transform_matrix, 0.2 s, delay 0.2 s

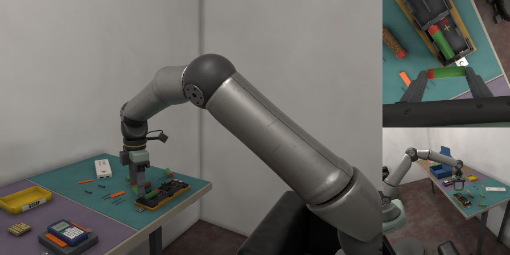R 649 -49 66, 0 0 -100, -89 45 0, 64. Base. Camera 60 512 436, 55 -80 -23, -82 -57 0
matrix: -0.450 -0.893 0.003 0.649 -0.893 0.450 0.005 -0.049 -0.006 -0.001 -1.000 0.066; gripper: 0.064
base: 0.000 0.000 0.000

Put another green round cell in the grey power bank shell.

matrix: -0.957 -0.291 0.000 0.619 -0.291 0.957 0.000 -0.082 0.000 0.000 -1.000 0.065; gripper: 0.054
